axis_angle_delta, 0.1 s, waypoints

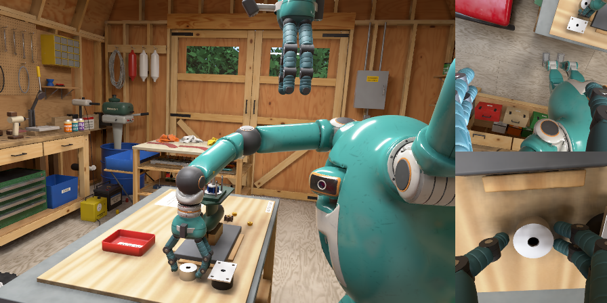R 496 74 36, 0 1 -100, -98 20 0, 52, tips 0 -35 145, 12 34 147, -12 34 147. L 305 316 504, 0 0 -100, 0 -100 0, 126, tips 0 75 145, 12 -74 147, -12 -74 147. Base. Camera 384 862 485, 3 -98 -17, -100 -4 5

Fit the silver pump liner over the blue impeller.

right position: 0.0 0.0 0.1; rotation: 0.13 -0.99 -0.08 0.4; gripper: 5.1; thumb: 0.0 0.2 0.0; index: 0.0 -0.2 0.0; middle: 0.0 -0.2 0.0
left position: 0.0 0.0 0.0; rotation: 0.04 0.91 -0.41 0.1
base: 0.0 0.0 0.0
